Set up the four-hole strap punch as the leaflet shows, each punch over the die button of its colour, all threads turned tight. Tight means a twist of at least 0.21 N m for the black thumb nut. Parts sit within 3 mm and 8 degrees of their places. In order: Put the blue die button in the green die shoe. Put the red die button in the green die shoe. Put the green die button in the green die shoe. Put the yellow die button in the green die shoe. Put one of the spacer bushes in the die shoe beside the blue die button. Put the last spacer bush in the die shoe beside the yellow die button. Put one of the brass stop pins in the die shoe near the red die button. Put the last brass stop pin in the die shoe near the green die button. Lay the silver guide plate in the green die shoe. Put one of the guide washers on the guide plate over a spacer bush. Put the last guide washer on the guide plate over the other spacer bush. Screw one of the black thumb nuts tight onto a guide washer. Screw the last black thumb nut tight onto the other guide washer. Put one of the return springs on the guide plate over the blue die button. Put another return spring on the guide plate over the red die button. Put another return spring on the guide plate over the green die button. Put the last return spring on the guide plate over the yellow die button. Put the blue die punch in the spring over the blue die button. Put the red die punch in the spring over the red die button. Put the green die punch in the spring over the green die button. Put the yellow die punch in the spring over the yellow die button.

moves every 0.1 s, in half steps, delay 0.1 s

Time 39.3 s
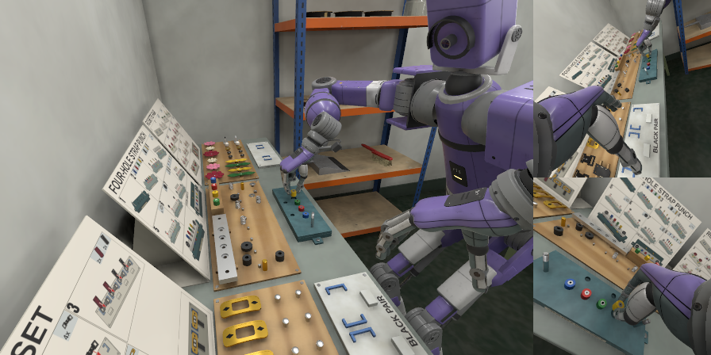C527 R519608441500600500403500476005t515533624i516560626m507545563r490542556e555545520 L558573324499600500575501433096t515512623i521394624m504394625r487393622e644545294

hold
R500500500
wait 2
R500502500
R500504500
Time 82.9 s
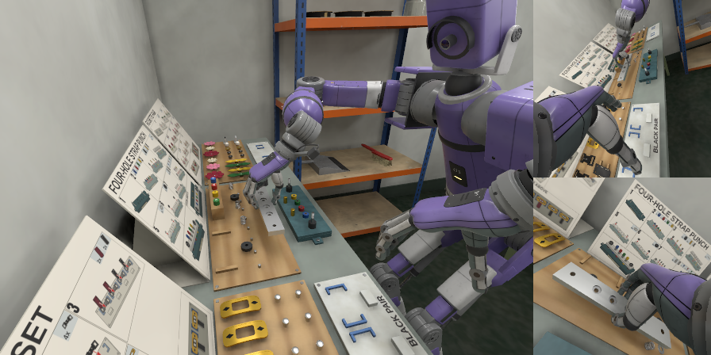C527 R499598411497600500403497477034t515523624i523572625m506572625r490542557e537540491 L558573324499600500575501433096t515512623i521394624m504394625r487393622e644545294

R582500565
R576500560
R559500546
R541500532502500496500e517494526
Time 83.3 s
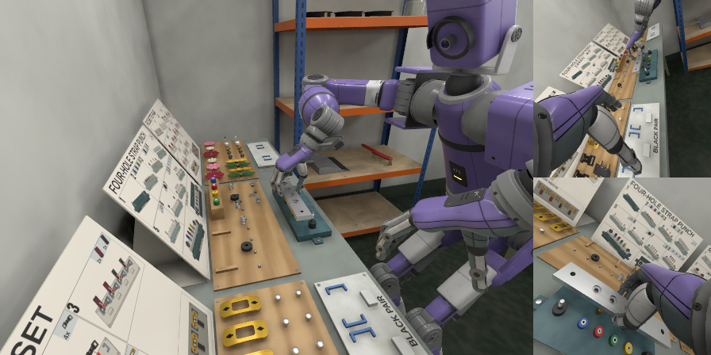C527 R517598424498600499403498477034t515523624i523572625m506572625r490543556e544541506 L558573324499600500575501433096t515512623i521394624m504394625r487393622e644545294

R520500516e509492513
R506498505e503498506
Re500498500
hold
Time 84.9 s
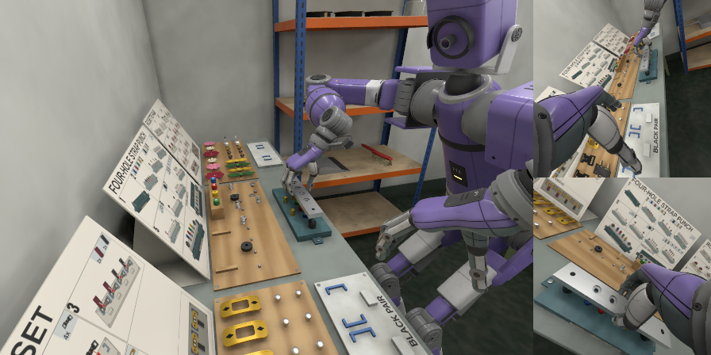C527 R523601429499600499403499476034t515523624i523572625m506572625r490543556e547542510 L558573324499600500575501433096t515512623i521394624m504394625r487393622e644545294

hold
R500500500
hold
hold
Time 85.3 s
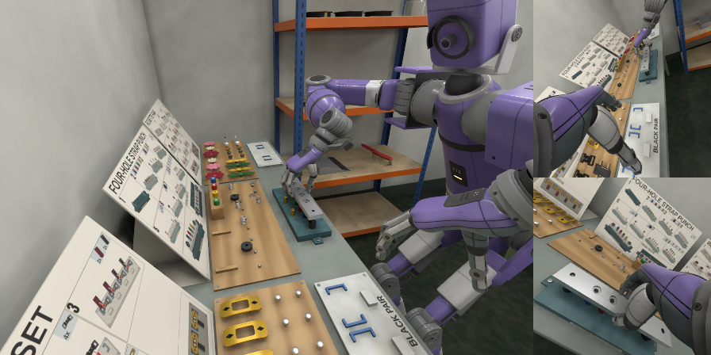C527 R523602429499600499403499476034t514523624i523572625m506572625r490543556e547542510 L558573324499600500575501433096t515512623i521394624m504394625r487393622e644545294

R500504500
R500512500
R500518500
R500518500
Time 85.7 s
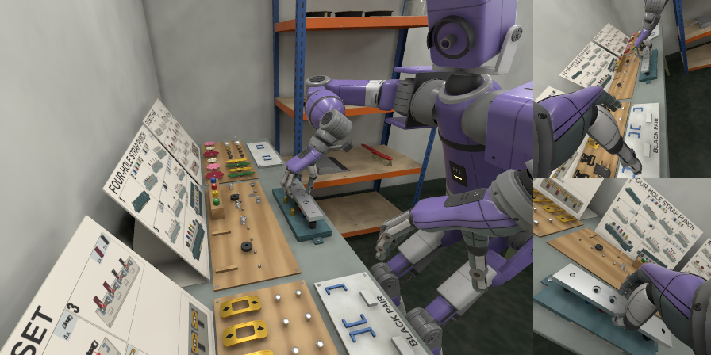C527 R523603429499600499403499476034t514523624i523572625m506572625r490543556e547543510 L558573324499600500575501433096t515512623i521394624m504394625r487393622e644545294

R500516500
R502514500
R502508500
hold
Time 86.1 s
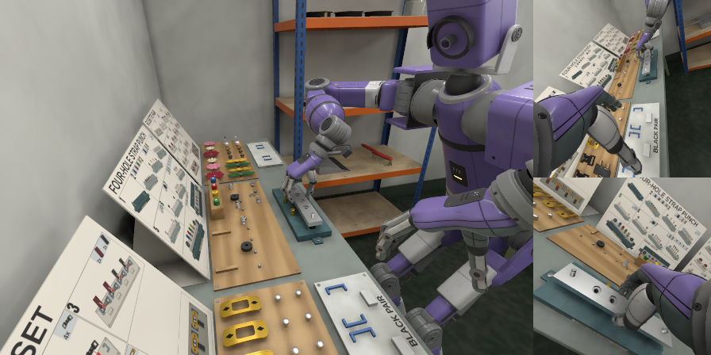C527 R523607429499600499403499476034t514523624i523572625m506572625r490543556e547545510 L558573324499600500575501433096t515512623i521394624m504394625r487393622e644545294

hold
R500502500t501518495i500491498m500491497
Rt500499500i500499500m500499500
Ri500501500m500501500
Rt500499500i500502500m500502500
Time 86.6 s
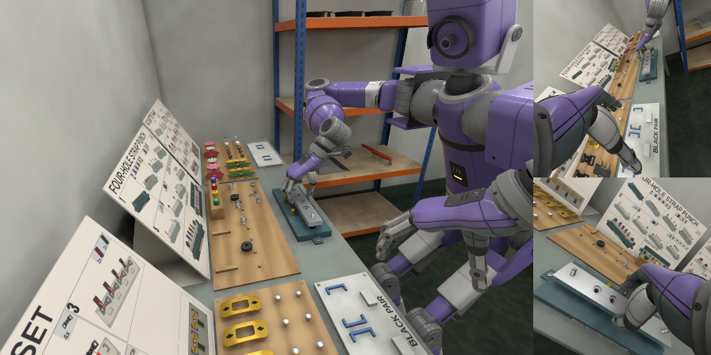C527 R523608429499600499403498476035t514522624i524572625m506572625r490543556e547546510 L558573324499600500575501433096t515512623i521394624m504394625r487393622e644545294

Rt500499500i500502500m500502500
Rt500498500i500503500m500503500
Rt500494500i500505500m500505500r500499504
Rt501496500i500504500m500504500r500497506
Ri500501500m500501500r500498508
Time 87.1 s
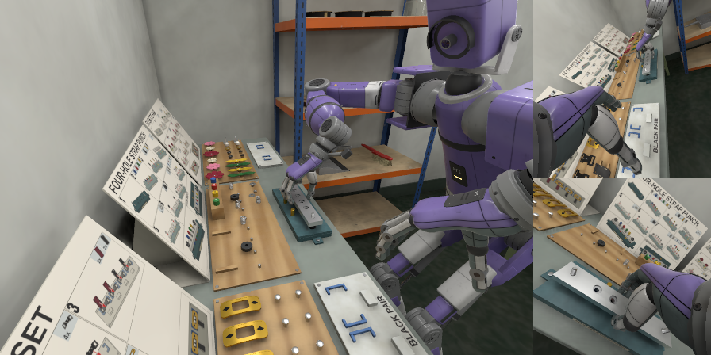C527 R523608429499600499403499476043t514518624i523576625m506577625r490543556e547546510 L558573324499600500575501433096t515512623i521394624m504394625r487393622e644545294

hold
R500490500r500500504
R500476500
R496462504m501500500r500500502
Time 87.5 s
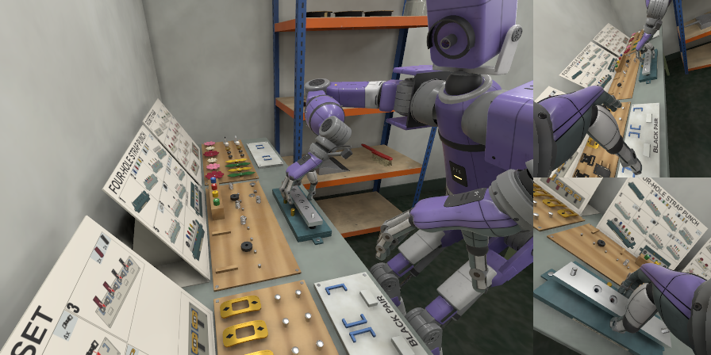C527 R523608429499600499403499476047t515516624i523578625m506578625r490540564e547545510 L558573324499600500575501433096t515512623i521394624m504394625r487393622e644545294

R487452509
R478456514
R474472517
R478488514
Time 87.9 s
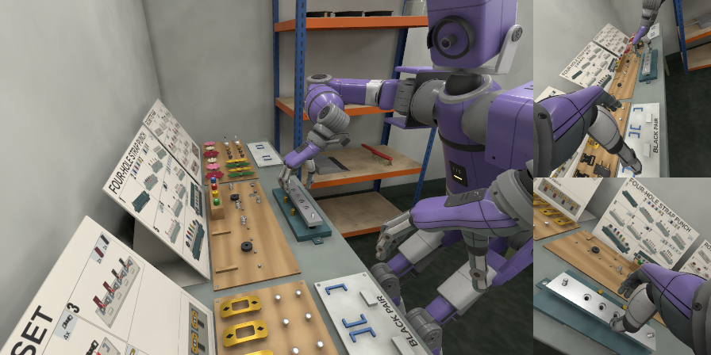C527 R521598430499600499403499476047t515516624i523578625m507578625r490540566e549541512 L558573324499600500575501433096t515512623i521394624m504394625r487393622e644545294

hold
hold
hold
R500500500
hold
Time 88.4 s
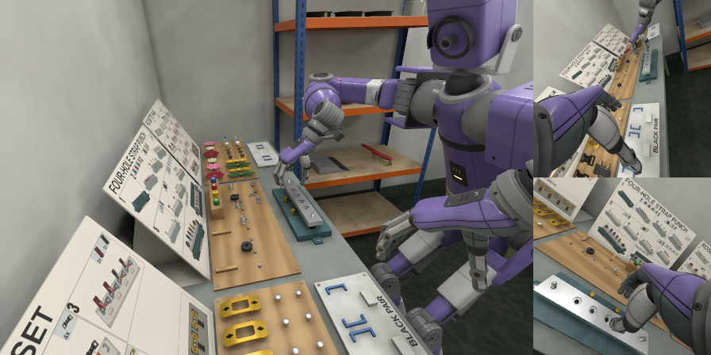C527 R518597432499600499403499476047t515516624i523578625m507578625r490540566e550540514 L558573324499600500575501433096t515512623i521394624m504394625r487393622e644545294

Rt500497501i500504501m499495498
Rt500489502i497513502m498480488
Rt500479501i495519501m499468468
Rt500477498i494522498m500473458
Rt500483497i494515497m501486467
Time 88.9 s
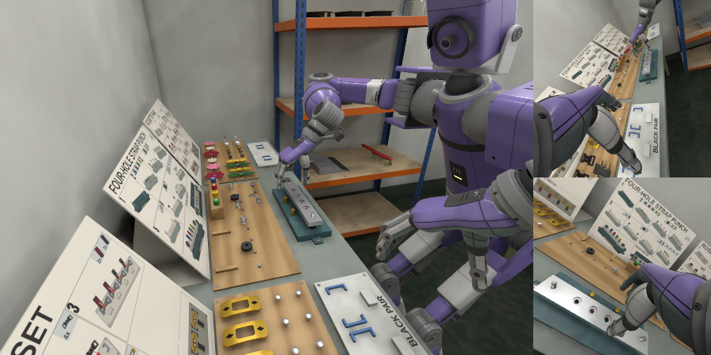C527 R518597432499600499403499476057t515500626i520594627m505551603r490540566e550540514 L558573324499600500575501433096t515512623i521394624m504394625r487393622e644545294

hold
Ri498503499m501498493
Rm500500495
R498500500t500502501i500497501
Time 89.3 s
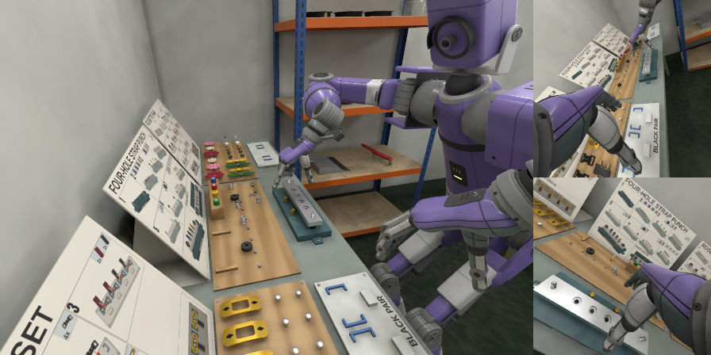C527 R518597432499600499403499476071t515488623i515604624m506543577r490540566e550540514 L558573324499600500575501433096t515512623i521394624m504394625r487393622e644545294

R496502502500508500500t500508501i500490501m500501498
R491504505500516498500t500511501i500489501e493494491
R485506508500518498500t500513501i499488498
R481506512500518500500i499488490
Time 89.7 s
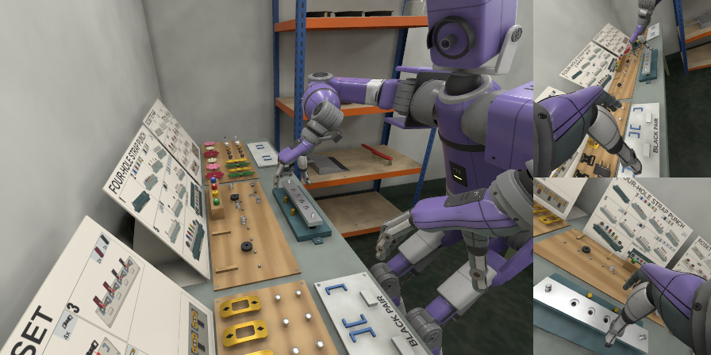C527 R517597433500600499401500483058t515496624i515594625m506544575r490540566e549540513 L558573324500600500575501433096t515512623i521394624m504394625r487393622e644545294

R476510516500520500500t500505499i500486483
R474510517500520500500t500501497i501489485
R470512519500518500500t500505493i502491491
R465514523500518500500t501510486i502491498
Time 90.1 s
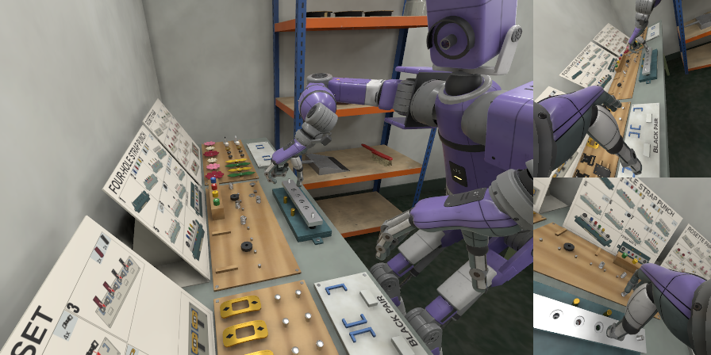C527 R511599436500600499400500498041t515504624i516577609m506544575r490540566e548540512 L558573324499600500575501433096t515512623i521394624m504394625r487393622e644545294

R461516524500520500500t501511484i501496500
R461516526500520500500t501510488i501496500
R461516526500520500500t501510494i500498500
R461514526500518500500t500502500i500497499
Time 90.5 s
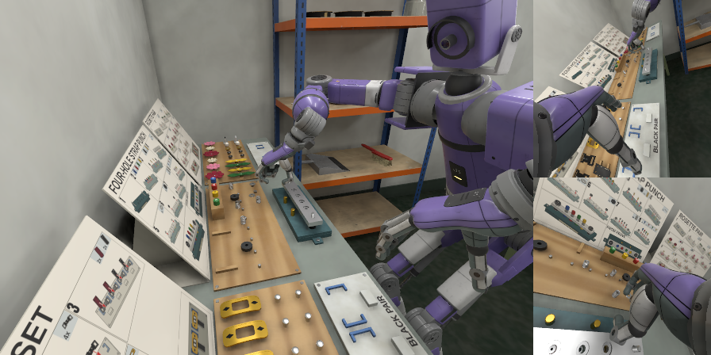C527 R503603442500600499401500512025t516517608i517571608m506544575r490540566e548542512 L558573324499600500575501433096t515512623i521394624m504394625r487393622e644545294

R459514524500518500500t500505498i501492497m500500498r500500498
R459516524500518500500t500502499i500501500m500500499r500499500
R461516524502520500500t500503499i499502501r500500501
R465514524502520502500t500502500m500500501r500500501
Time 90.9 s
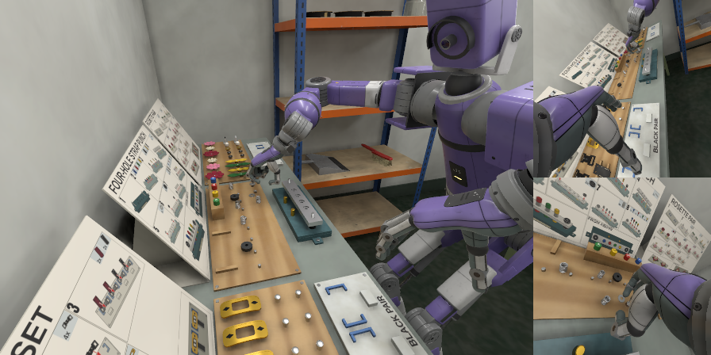C527 R494606447500600499403501526017t516523606i518567607m506544573r490540565e548544511 L558573324499600500575501433096t515512623i521394624m504394625r487393622e644545294

R468512521500518502500
R472512517500518500500
R474510515500520500500
R478506514500520500500
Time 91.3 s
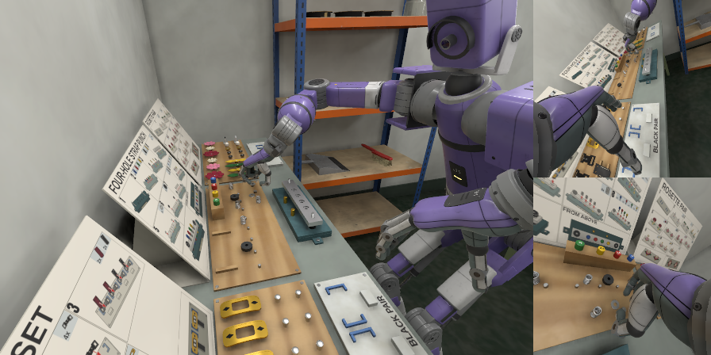C527 R488609452500600500408500540017t516525606i517569608m506544574r490540566e546545509 L558573324499600500575501433096t515512623i521394624m504394625r487393622e644545294

R485504510500518500500e490496483
R489504507500516500500
R494502503500510500500
hold
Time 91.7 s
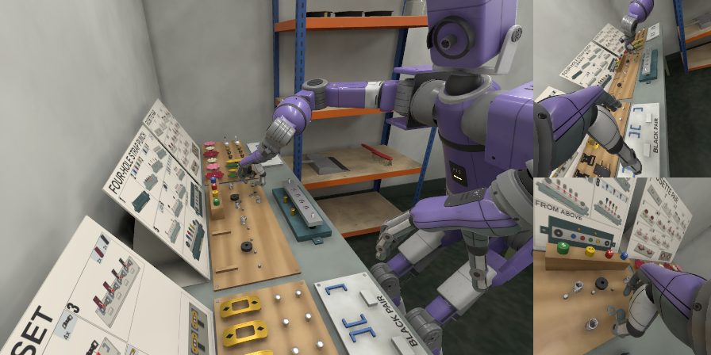C527 R485610454500600499414501551017t516525606i517569608m506544574r490540566e544545506 L558573324499600500575501433096t515512623i521394624m504394625r487393622e644545294

hold
R500514500502500500500
R500528500502502502500
R500540500
